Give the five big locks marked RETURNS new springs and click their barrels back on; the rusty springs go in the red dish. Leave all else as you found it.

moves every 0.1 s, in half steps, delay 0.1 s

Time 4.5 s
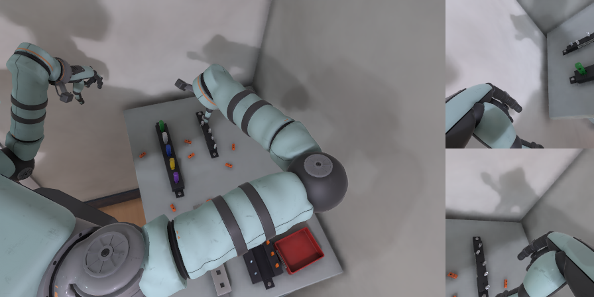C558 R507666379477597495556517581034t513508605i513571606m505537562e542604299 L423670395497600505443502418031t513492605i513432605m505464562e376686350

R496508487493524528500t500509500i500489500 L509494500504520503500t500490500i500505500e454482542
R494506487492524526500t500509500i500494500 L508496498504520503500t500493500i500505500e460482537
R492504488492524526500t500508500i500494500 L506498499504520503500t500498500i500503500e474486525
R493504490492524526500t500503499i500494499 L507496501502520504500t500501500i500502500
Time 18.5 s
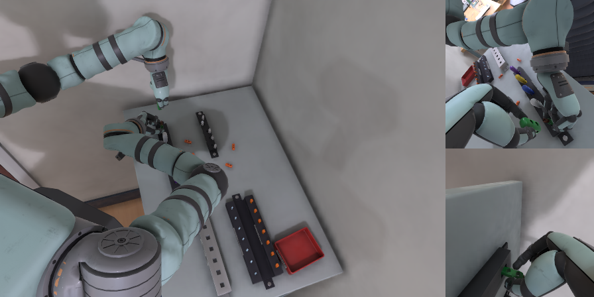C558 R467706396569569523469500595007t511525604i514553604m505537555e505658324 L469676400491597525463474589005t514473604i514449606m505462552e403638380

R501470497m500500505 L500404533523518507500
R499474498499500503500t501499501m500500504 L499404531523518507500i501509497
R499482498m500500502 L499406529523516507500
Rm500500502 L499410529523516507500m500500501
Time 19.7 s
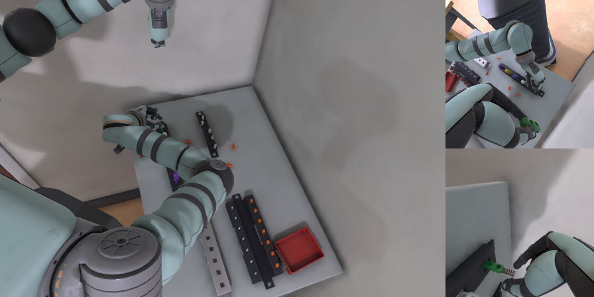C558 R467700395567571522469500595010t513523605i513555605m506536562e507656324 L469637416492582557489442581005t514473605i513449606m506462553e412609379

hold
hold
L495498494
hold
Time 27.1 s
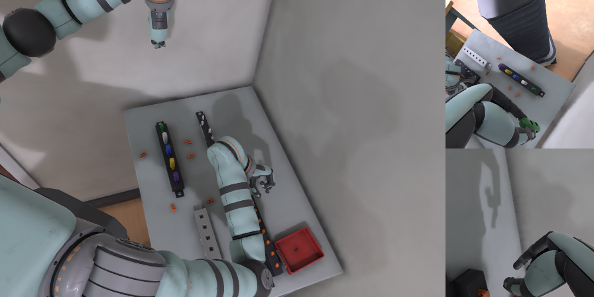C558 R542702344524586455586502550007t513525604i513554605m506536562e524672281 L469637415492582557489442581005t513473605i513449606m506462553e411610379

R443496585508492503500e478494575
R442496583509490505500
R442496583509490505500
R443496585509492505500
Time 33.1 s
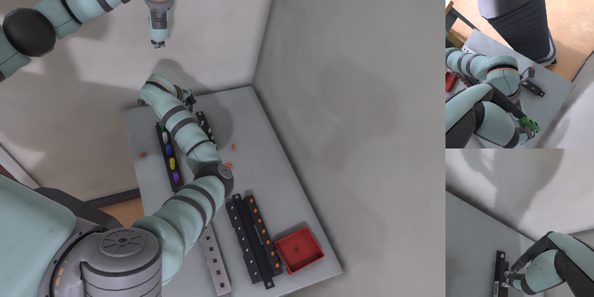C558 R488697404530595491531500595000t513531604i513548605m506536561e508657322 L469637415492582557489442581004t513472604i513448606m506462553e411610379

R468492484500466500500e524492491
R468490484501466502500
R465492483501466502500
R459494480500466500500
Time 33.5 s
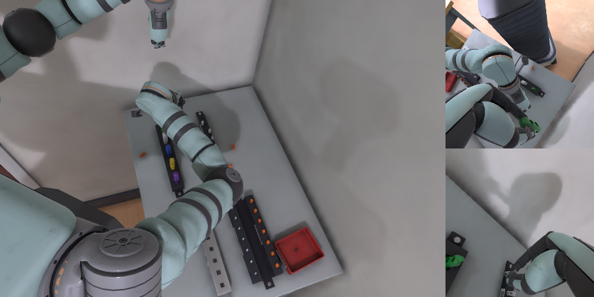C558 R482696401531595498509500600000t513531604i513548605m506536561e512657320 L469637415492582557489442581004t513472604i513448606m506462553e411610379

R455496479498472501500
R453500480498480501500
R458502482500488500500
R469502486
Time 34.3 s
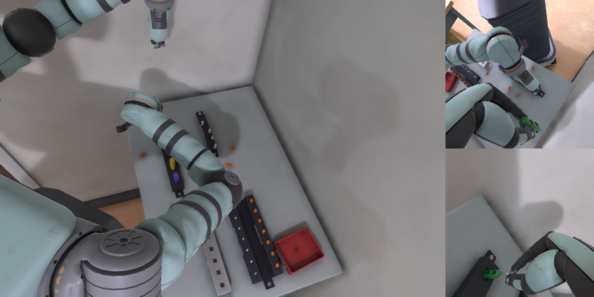C558 R468697396530595505485500599000t513531604i513548605m506536561e512659319 L469637415492582557489442581004t513472604i513448606m506462553e411610379

hold
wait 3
R498498501
hold
R499498498
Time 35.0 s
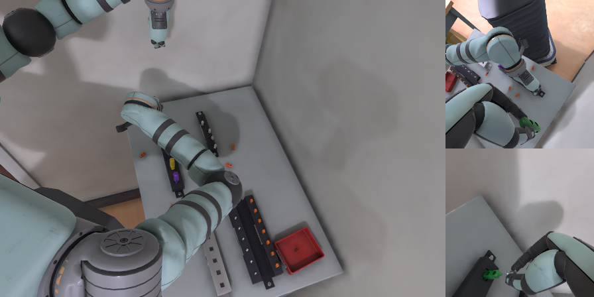C558 R468697396530595505485500599000t513531604i513548605m506536561e511659319 L469637415492582557489442581004t513472604i513448606m506462553e411610379

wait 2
R498500496505500502500i500498500
R497502495511500504500
R498504496
R498506496503500501500
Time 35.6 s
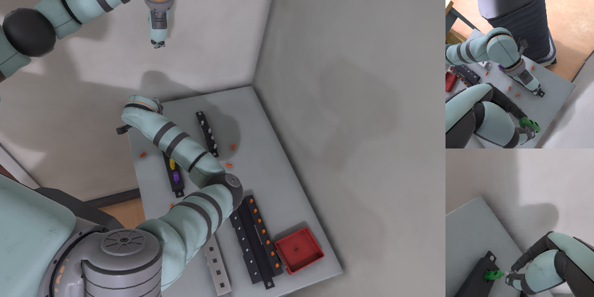C558 R468698396529595509486495599000t513531604i513548606m506536561e512660317 L469637415492582557489442581004t513472604i513448606m506462553e411610379

R499506498i500499499
R499504498
R497502499
hold
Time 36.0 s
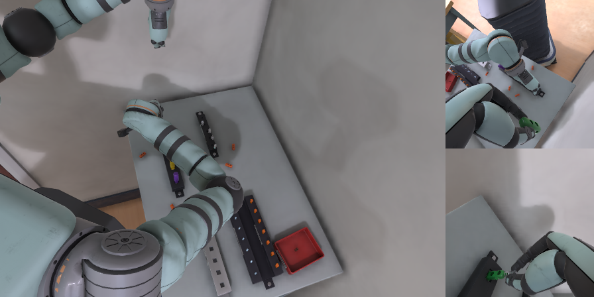C558 R468700395529595509486495599000t513531604i513548605m506536561e512661317 L469637415492582557489442581004t513472604i513448606m506462553e411610379

hold
hold
Rt500501500
Rt500499500i500499500 L496502495
Ri500501500 L496514491497498499500
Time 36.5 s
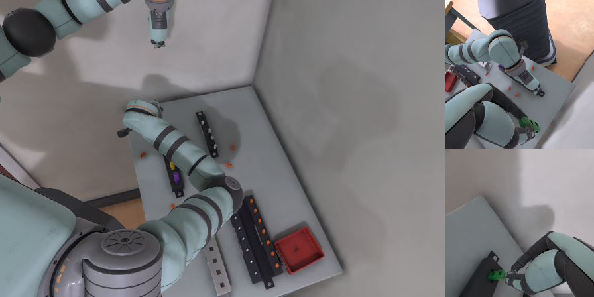C558 R468700396529595509486495599000t513531605i513548605m506536561e512661317 L469637415492582557489442581004t513472604i513448606m506462553e411610380

Rt500498500i500502500 L496526487492496497500
Rt500498500i500503500 L497546479485492496500
R496496497t500497500i499504500 L495566471478488495500
R486494493t500494500i499506500m500500501 L495578467475486494500
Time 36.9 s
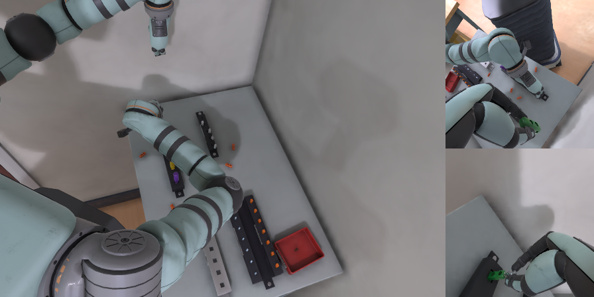C558 R468700396529595509486495599002t512529605i513550605m506536561e512661317 L469646412491586550484449585004t513472604i513448606m506462553e409618381

R475492490 L496586464474484492500
R470492483502498495500 L496588464472484493500
R470496479503496488500 L494586465472486493500t501493498i501510497
R482500476502496477500 L495584467475486494500
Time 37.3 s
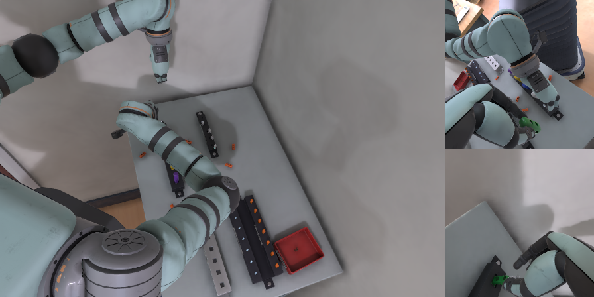C558 R463699394530595510485495599009t512524605i513555605m506536562e510662317 L469664405490594533473466590004t513472604i513448606m506462553e406629382

R497506475503496470500 L496578469475486494500
R503508474503494465500e492502502 L498566472480488494500
R505510473503492465500e492502502 L498552477485492496500
R505510473503492465500e491506500 L497540484
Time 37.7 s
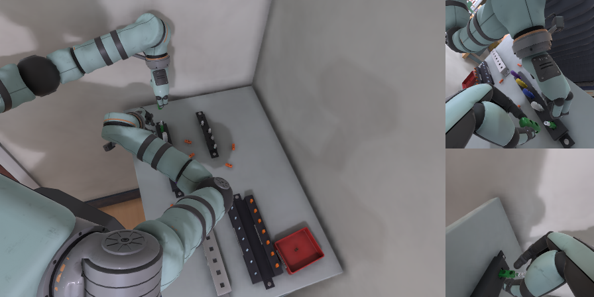C558 R462701388551585514479496598010t512523605i513555605m506536562e507664317 L468683397492599513462485591004t513472604i513449606m506462553e403643379

R505510473503494465500e490510498 L498532490497498499500
R504508476503496470500e490508498 L498524492
R502506481502496477500 L497518493
L497508495
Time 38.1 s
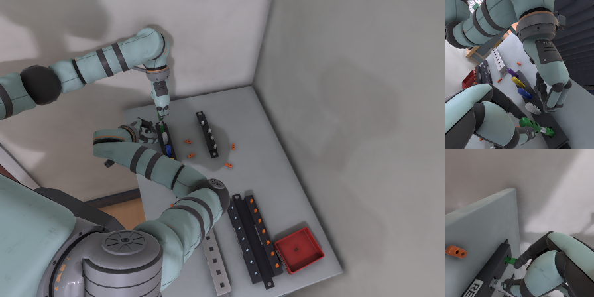C558 R464703383569570519474499597010t512523605i513555605m506536562e505666317 L468690395492599510460488591004t513472604i513449606m506462553e402647377

R500500496500500496500
R499498498
hold
hold
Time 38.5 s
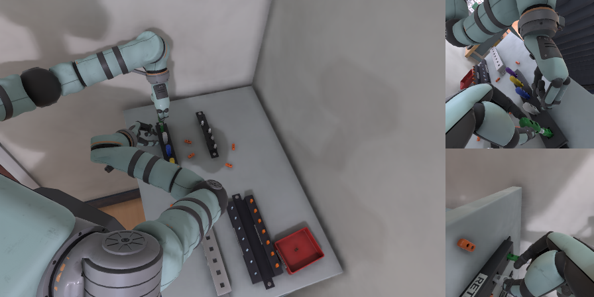C558 R464703382572567520474500596010t512523605i513555605m506536562e504667317 L468691395492599510460487591004t513472604i513449606m506462553e402647377

hold
L499496498
L500496500
hold
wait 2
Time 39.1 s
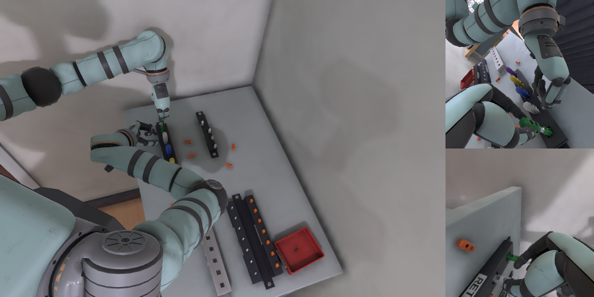C558 R464703382572567520474500596010t512523605i512555605m506536562e504667317 L468691395492599510460487591004t513472604i513449606m506462553e403647377

L496504497
L496514497499502498500
L498518496
L498520496
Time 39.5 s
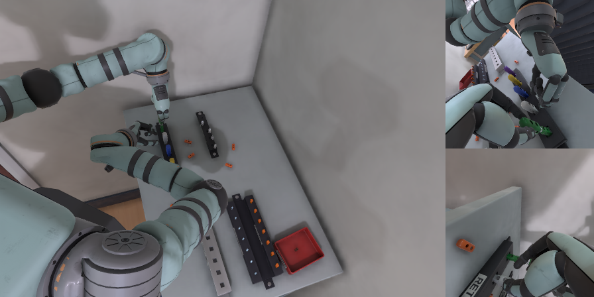C558 R464703382572567519474500596010t512523605i513555605m506536562e504667317 L468694395493599510461488591004t513472604i513449606m506462553e403648376

L499518498
L497514499
hold
L498500496
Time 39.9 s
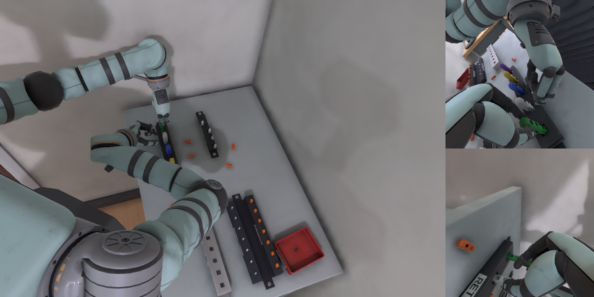C558 R464703382572567519474500596010t512523605i513555605m506536562e504667317 L468698395493599510461488591004t513472604i513449606m506462553e404649375

hold
hold
Lt501490497i502513495
L497498499t502481493i504522491m500500501
Lt503471487i506530484
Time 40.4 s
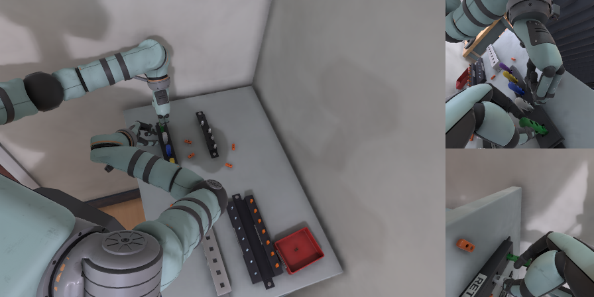C558 R464703382572567519474500596010t512523605i513555605m506536562e504667317 L468698395493599510461488591004t513472604i513449606m506462553e404649375

L496498497t503471486i506530484
L496502497500496500500t504470486m500500499
L497506499500494500500t504471486
L497510499502494499500
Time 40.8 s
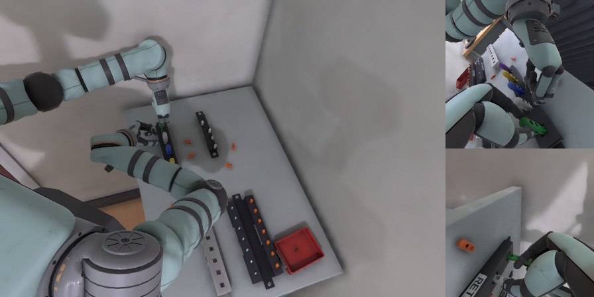C558 R464703382572567520474500596010t512523605i513555605m506536562e504667317 L468698395493599510459488591003t513472604i513450605m506462554e403649375

L497512499
L497506499500498500500
L497502499
hold
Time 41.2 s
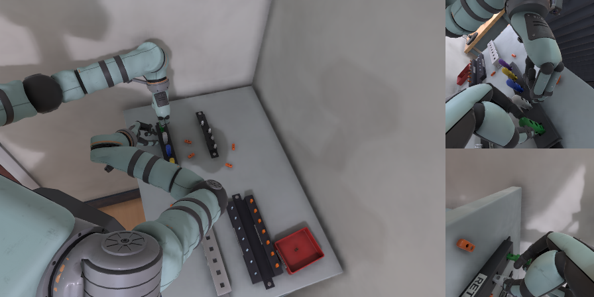C558 R464703382572567520474500596010t512523605i513555605m506536562e504666317 L468700395493599510457488590003t513471604i513450605m506462553e403650375

hold
hold
hold
L496506500
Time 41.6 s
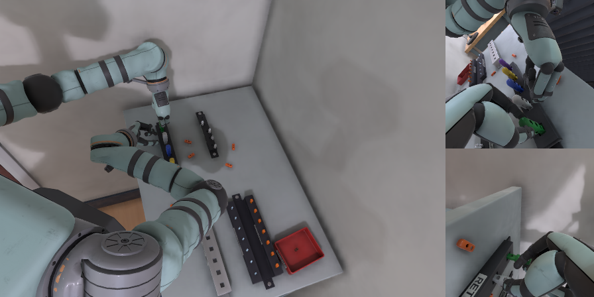C558 R464703382572567520474500596010t512523605i513555605m506536562e504666317 L468700395493599510457488590003t513471604i513450605m506462553e403650375

L496510500
L496514500
L496518500
L496520500
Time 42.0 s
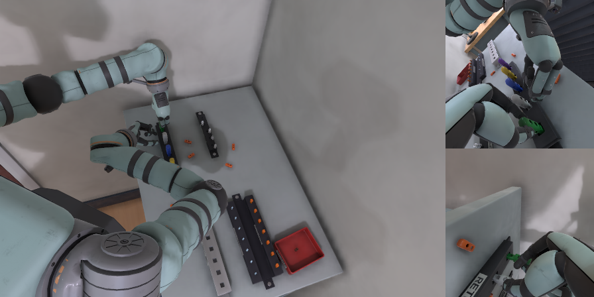C558 R464703382572567520474500596010t512523605i513555605m506536562e504666317 L468701395493599510457488590003t513471604i513450605m506462553e403650374

L496518502
hold
L494512501
L496506500
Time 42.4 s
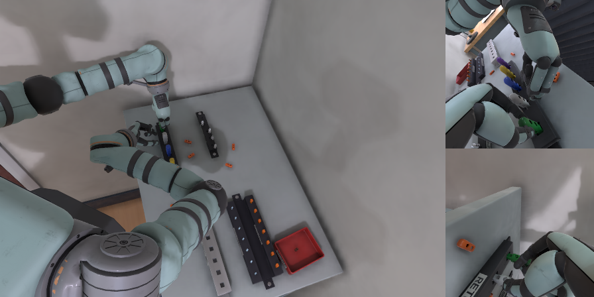C558 R464703382572567520474500596010t512523605i513555605m506536562e504666317 L468702395494599510457488590003t513471604i513450605m506462553e404650374

L496498502
hold
L496500500
hold
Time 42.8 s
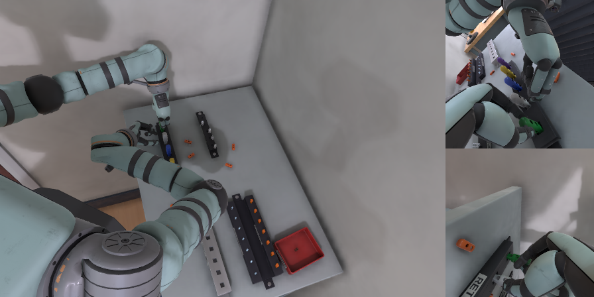C558 R464703382572567520474500596010t512523605i513555605m506536562e504667317 L468702395493599510457488590003t513471604i513450606m506462553e403651374

hold
L497498499t503478490i504523489
Lt501492498i501508498
Lt500501500i500499500
Lt500501500i500499500
Lt500502500i500499500
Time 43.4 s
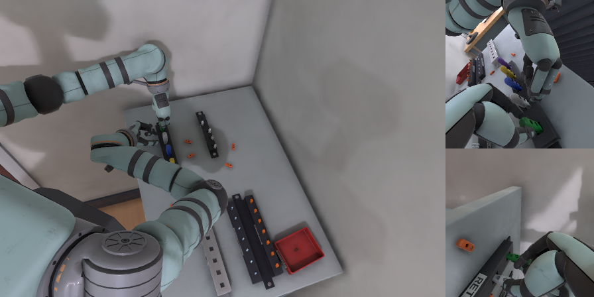C558 R464703382572567520474500596010t512523605i513555605m506536562e504667317 L468702396493599510457488590005t513473604i513448606m506462553e403651374

L497496499t500502500i500499500
L497482499t500506500i500495499m500500501
L498468496t500505500m500500503
L498462492499502498500i499496499m500500505
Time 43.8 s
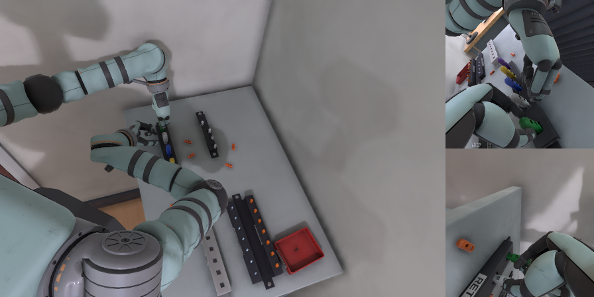C558 R464703382572567520474500596010t512523605i513555605m506536562e504667317 L468700396493599510457488590010t512476604i513445606m506462553e402650375

R501498497 L502462486496502497500i499499500m500500505
R509504500 L509474467491506495500m500500505
R515512504 L513488452488508493500i500501500
R520516504 L513502454490508494500
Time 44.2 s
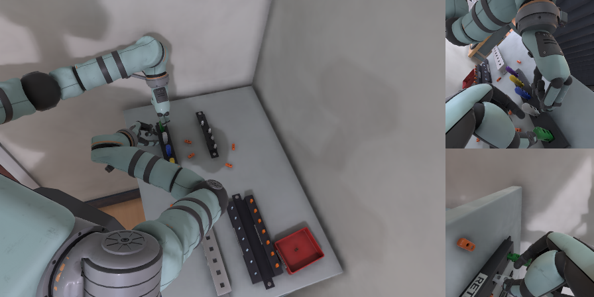C558 R466704383572567519474500596010t512523605i513555605m506536562e506666316 L470694391496600506460493591014t512479604i512442605m506463559e402651375

R520518504 L510510464493506495500m500500502
R519516502 L505520478494504496500
R514512502 L499526489
R507504501 L498524496
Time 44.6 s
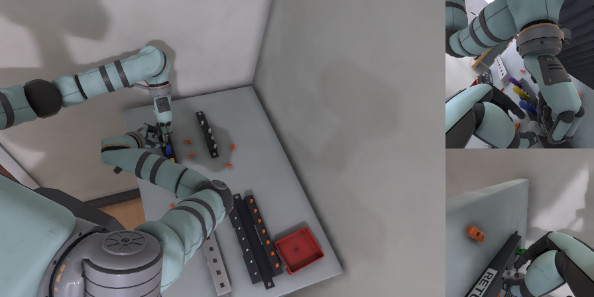C558 R470709384572567519474500596010t512523605i512555605m506536562e508665316 L472697384500600501463499593014t512479604i513443605m506463561e402654373

L497520499m500501501
R499498498
L499500498
hold
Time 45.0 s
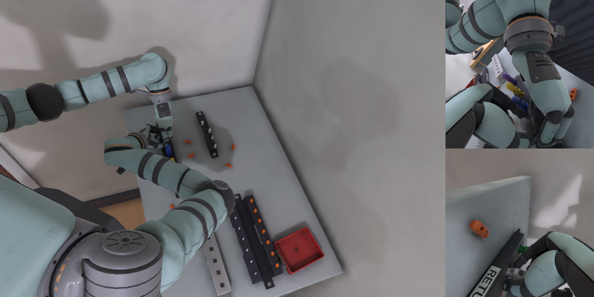C558 R471709384572567520474500596010t512523605i512555605m506536562e508665316 L472701384500600500463499593013t512479604i513443605m506463562e403655372

hold
Rt500503500i500497500 Lt500498500i500502500
Rt500506500i500495500 Lt500495500i500504500
Li500504500
R499498498t501505500i501495500 Lt500496500i500505500
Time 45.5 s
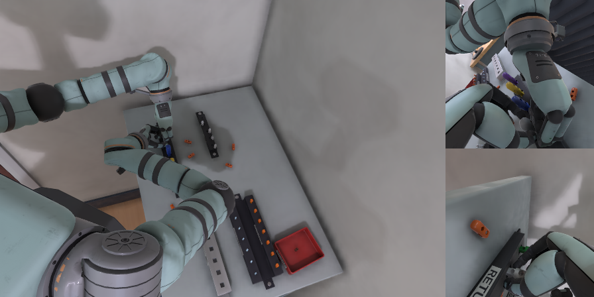C558 R471709384572567519474500596005t512527605i513552606m506536562e508665316 L472701384500600501463499593008t512475604i513445605m506464562e403655372

Rt500501500i500499500 Lt500496500i500505500
Rt501513495i502487495m500500499 Lt500496500i500505500
Rt503525489i505476488m500500497 Lt500499500i500501500
Rt503521491i504480491 Lt501487496i502513495m500500499
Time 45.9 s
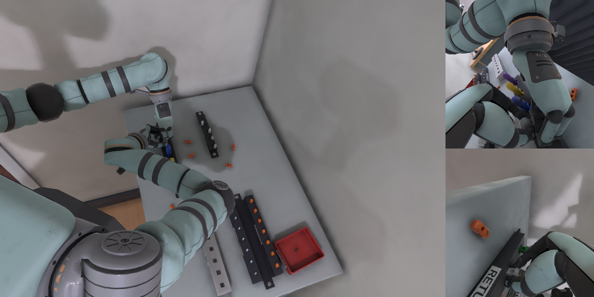C558 R471709384572567520474500596001t513529604i513549605m506537561e508665316 L472701384500600501463499593005t512473605i513448606m506464562e403655372

Rt502519493i503482493m500500497 Lt503476489i505524488m500500497
Rt502519493i503482493m500500497 L496498497t505468483i507531482
R497498499t502519492 Lt504469484m500500497
R497504499t502521491i503481491m500500497 Lt504469484i506531483m500500497
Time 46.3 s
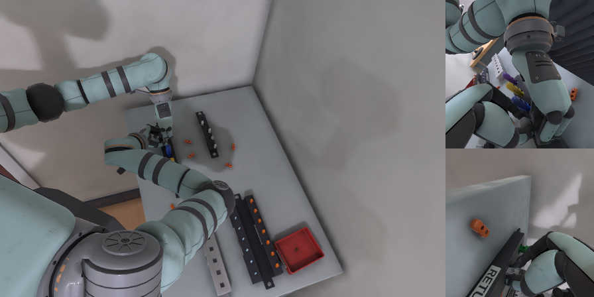C558 R471708384572567520474499597000t515529604i517548605m506537557e508665316 L472701384500600501463499593002t513472604i513450605m506464560e403655372

R498512496t501525489i501479489 L497498499500498500500
R497518495t502527487i501476487m500500497 L499496498500492500500i506530483m500500497
R501516497t504529485i505473484 L499492498500488500500
Rt505531483i506473483 L499488498500490500500
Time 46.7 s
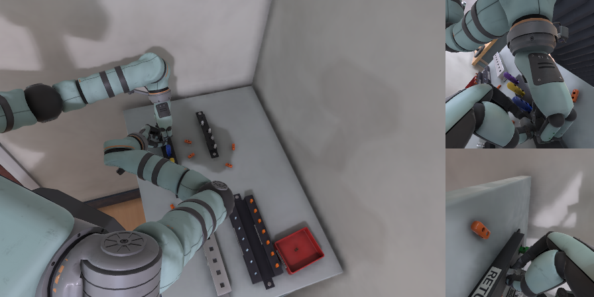C558 R471709384572566521474499596000t512530604i514547604m506537554e508665315 L472701384500600501459499591002t512472604i514451605m506463556e401656372

Rm500501499 L500482500t506468483m500500498
Rm500501499 L501478502
L502476499
L499478498m500499498
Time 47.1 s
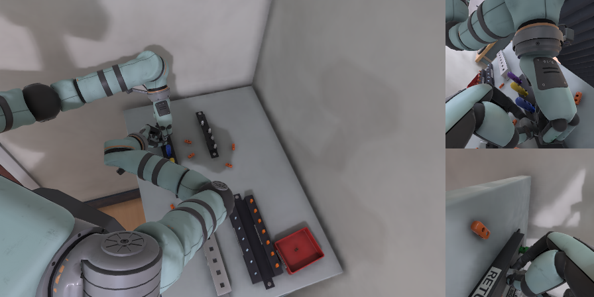C558 R471709384572566521474499596000t512531604i514547604m506538553e508665316 L472698384500600501457499590002t512472604i514451605m506463555e401656373

L499484498
hold
hold
hold
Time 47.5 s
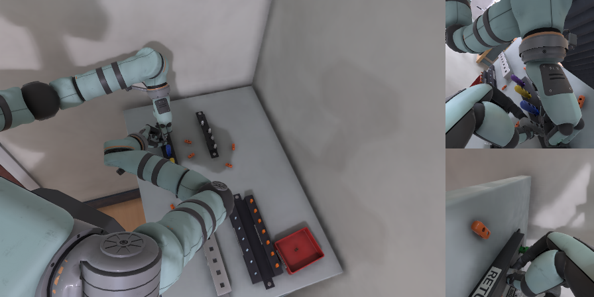C558 R471709384572566521474499596000t512531604i514547604m506538553e508665316 L472696384500600501457499590003t512471604i514450605m506462553e400655373

hold
hold
hold
L499498503
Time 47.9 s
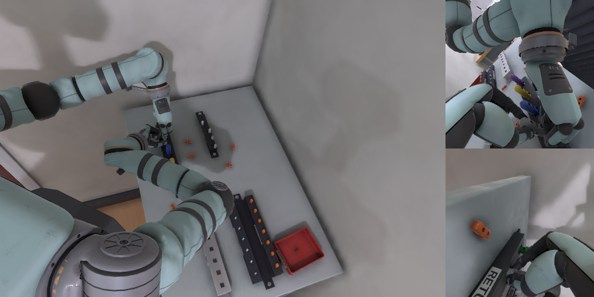C558 R471709384572566521474499596000t512531604i514547604m506538553e508665316 L472696384500600501457499590003t512471604i514450605m506462553e400655373

hold
L501498502
hold
hold
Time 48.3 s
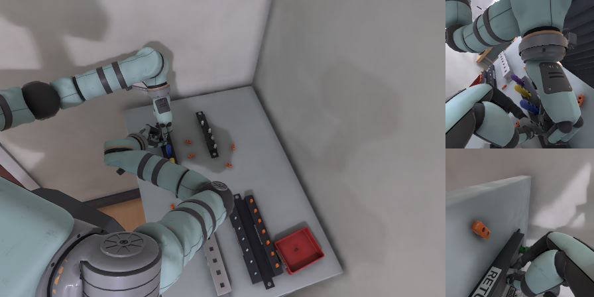C558 R471709384572566521474499596000t512531604i514547604m506538553e508665316 L472696384500600501457499590003t512471604i514450605m506462553e401655373

R501506497t503523489i504478489 Lt506471486i505528485
R499498498t501508497i501492497 Lt506477490i504522490
Rt500499500i500501500 Lt505481493i502517493
R499498498t500499500i500501500 L497494499t504485494i502514494
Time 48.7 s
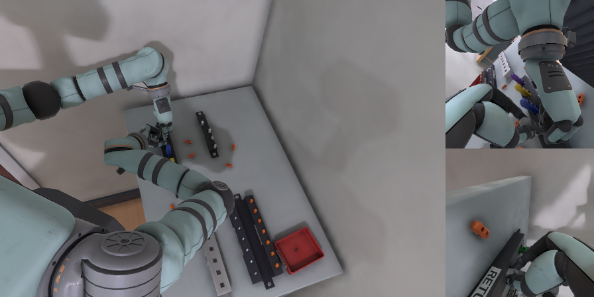C558 R471709384572567520474500596000t512530604i514547604m506538553e508665316 L472696385500600501457499590003t514472604i513450605m506462553e401655373

Rt500499500i500502500 L496482497t501487496i502512496
Rt500499500i500502500 L498468496t500489496i502511496
Rt500497500i500503500 L498458501502500499500t499491497i502510496
R499496498i500503500 L497450508505502502500t499491498i502510497
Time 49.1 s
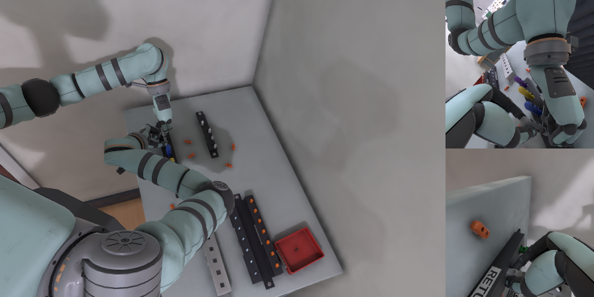C558 R471709384572567520474500596004t512527604i513550604m506538553e508665315 L472691385500600501457499590004t515472604i513449605m506462553e400653375

R499486498501498502500i500503500 L495448527514506507500t499492498i502509497
R499474498500498504500t500498500m500500502e512486506 L491450546522508509500t499492498i501508498
R501468497498500505500i500501501m500500505e511486508 L489450556529510510500
R501466497t501498500i500501501e509490505 L491448560532512511500
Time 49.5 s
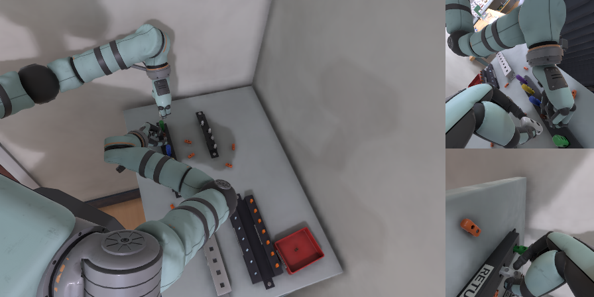C558 R471705384570569520473500596008t512525604i513553604m506538555e510664316 L470680395494598517463482591004t514472604i513449606m506462553e402643379

R500468500499500503500i499501501m499500504 L490446562532512511500t500493498
R500472500499500503500 L489448561532512511500
R499484498499500503500i499501500m500500502 L490452553529510510500
Rm500500502 L491458546525510510500
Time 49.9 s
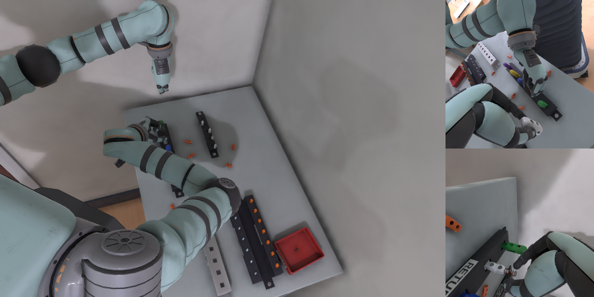C558 R471700384568571519473500596010t513523604i513555605m505537559e511662316 L468669409489591540473459587004t514472604i513449606m506462553e406631381

L492470535519508507500
Rm500500502 L494480520512504503500
hold
L497494499503500501500
